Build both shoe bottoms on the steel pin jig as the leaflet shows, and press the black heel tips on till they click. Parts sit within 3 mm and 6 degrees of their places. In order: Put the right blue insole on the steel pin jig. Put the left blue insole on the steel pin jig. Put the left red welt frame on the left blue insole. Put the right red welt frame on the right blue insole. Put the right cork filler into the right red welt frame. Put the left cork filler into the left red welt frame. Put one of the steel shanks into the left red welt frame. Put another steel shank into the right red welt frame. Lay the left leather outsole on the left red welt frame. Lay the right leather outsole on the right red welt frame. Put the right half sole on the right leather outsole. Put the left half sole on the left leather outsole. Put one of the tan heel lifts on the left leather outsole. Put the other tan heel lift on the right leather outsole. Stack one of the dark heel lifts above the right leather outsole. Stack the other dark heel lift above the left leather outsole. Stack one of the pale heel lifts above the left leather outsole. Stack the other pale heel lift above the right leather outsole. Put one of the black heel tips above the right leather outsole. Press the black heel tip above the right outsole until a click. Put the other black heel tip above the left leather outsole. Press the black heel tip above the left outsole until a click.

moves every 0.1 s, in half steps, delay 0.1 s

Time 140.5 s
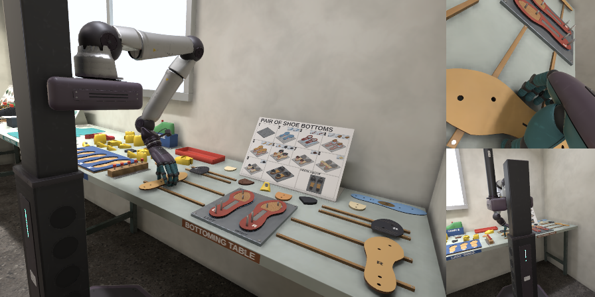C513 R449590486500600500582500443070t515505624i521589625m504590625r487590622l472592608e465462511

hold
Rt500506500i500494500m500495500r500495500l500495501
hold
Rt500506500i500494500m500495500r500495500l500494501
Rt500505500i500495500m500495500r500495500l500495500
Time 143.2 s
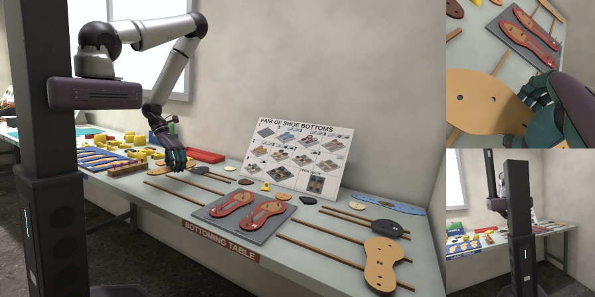C513 R463573478501600501582500443052t515512624i521580625m504576626r487575621l472574609e472441496

R614498422
R614498422503498496500
R616498422
R614498422
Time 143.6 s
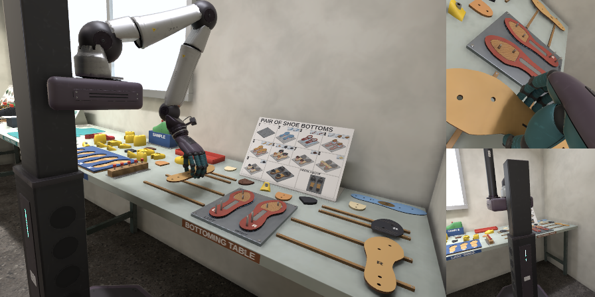C513 R483573464501600502583500444052t515512624i521580625m504576626r487575621l472574609e479437482

R614498422503500496500e528486416
R614498422e525488417
R612500423
R595510434500498498500
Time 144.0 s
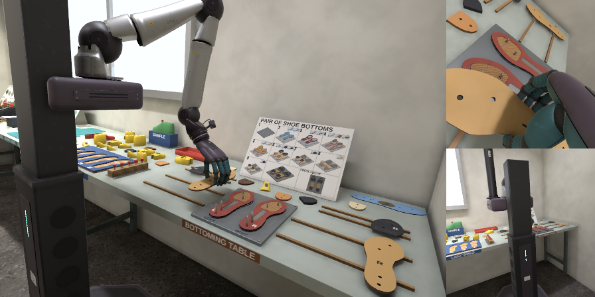C513 R503573451502600504583500445052t515512624i521580625m504576626r487575621l472574609e484435468

R574522448500498498500
R543522468
R522512484
hold
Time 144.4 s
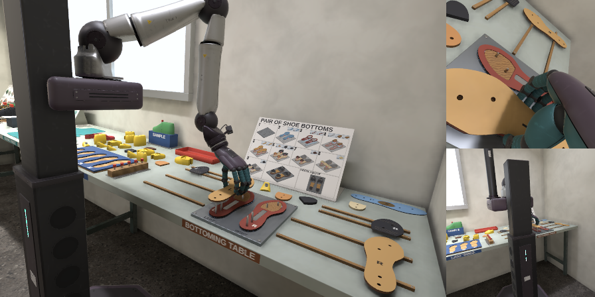C513 R515577443503600504584500445052t515512624i521580625m504576626r487575621l472574609e487438462

hold
hold
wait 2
R495498503
hold
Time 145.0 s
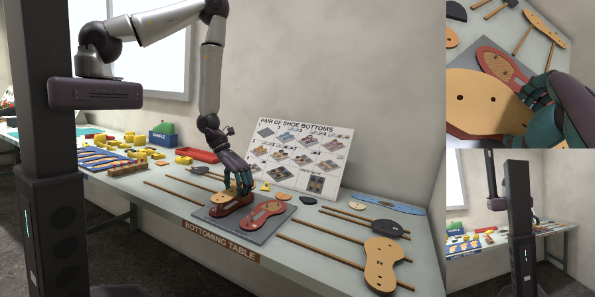C513 R516577443503600504584500445052t515512624i521580625m504576626r487575621l472574609e487438462

hold
hold
hold
R496502497504500499500
R497506495506502499500
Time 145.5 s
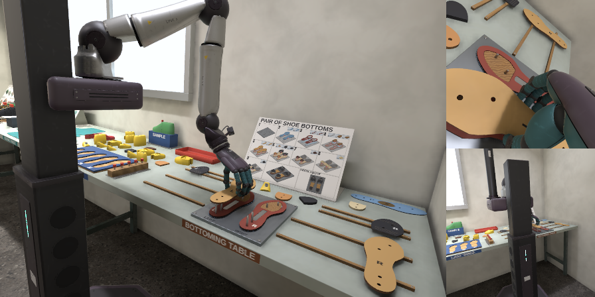C513 R516577443503600504584500445052t515512624i521580625m504576626r487575621l472574609e487438462

R497508495
R499508496
R498510500
R498512500
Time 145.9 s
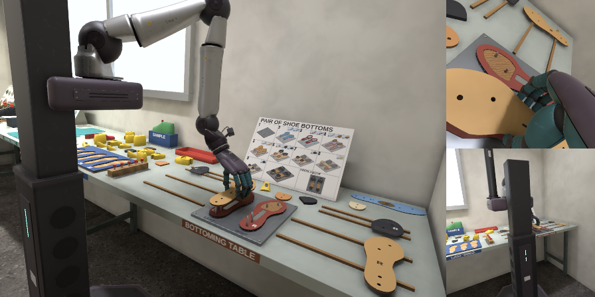C513 R516578443503600507583501444052t515512624i521580625m504576626r487575621l472574609e488440459

R496510499
hold
hold
hold
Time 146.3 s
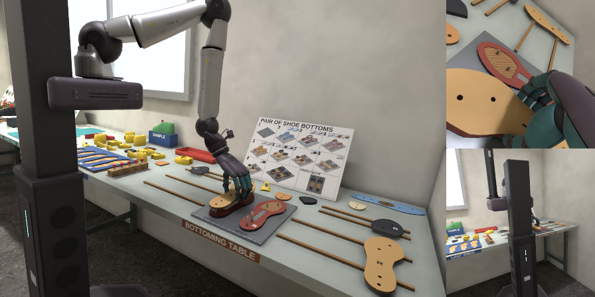C513 R515580443503600507583501445052t515512624i521580625m504576626r487575621l472574609e488441459

R498504500498500500500
R500512500r501499500
R500516500496500501500
R500518500495500503500
R498516500495500503500
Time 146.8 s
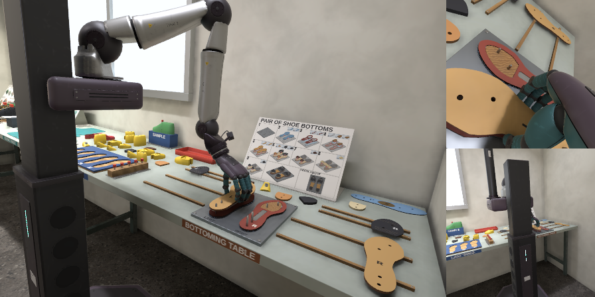C513 R516582443503600505583500445051t515512624i521580625m504576626r488575622l472574609e489444462

R498516500495500503500
R498518500
R498520500
R498516500
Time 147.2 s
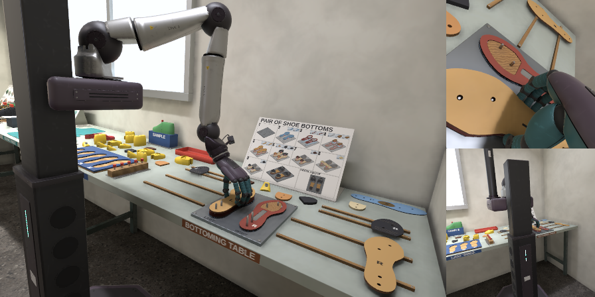C513 R515586443501600502583500445051t515512624i521580625m504576626r488575622l472574609e489447464

R498506500
hold
hold
R498500500t500507500i500496500m500498500r500499500
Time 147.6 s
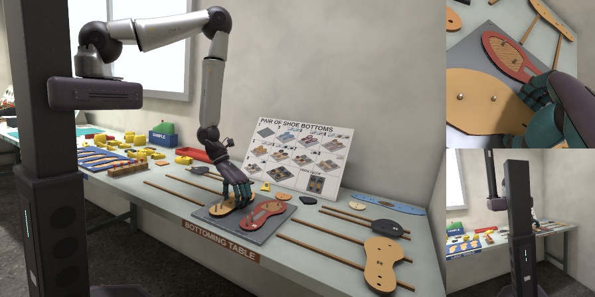C513 R515587443501600502583500445051t515512624i521580625m504576626r488575622l472574609e490448464

Rt500499500i500499500m500499500r500499500
Rt500498500i500502500m500502500r500502500l500502500
Rt500496500i500504500m500504500r500505500l500505500
Rt500494500i500508500m500511500r500511500l500513500
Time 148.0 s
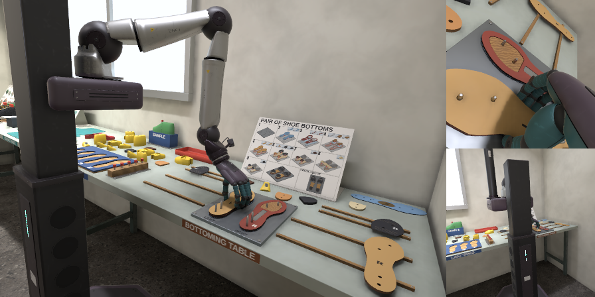C513 R515587443501600502583500445056t515509625i521582625m504578626r488577622l472576609e490448464

Rt500496500i500506500r500510500l501510500
Rt500499500i500502500l501506500
Rm501503499l500503500
R498478500t500502500m501500500
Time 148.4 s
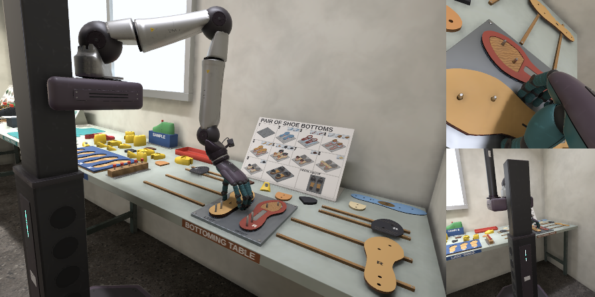C513 R515587443501600502583500445067t515506625i521587625m504587626r488587622l473588610e490448464

R498444500m500499500
R498414500
R498400498
R498418498
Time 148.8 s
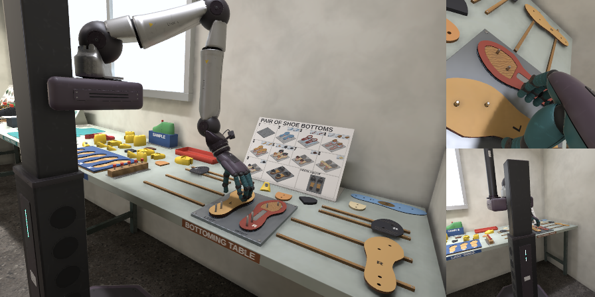C513 R515575443501600502583500445065t515507625i521587625m504587626r488587622l472589609e485437465

R498450500
hold
hold
hold
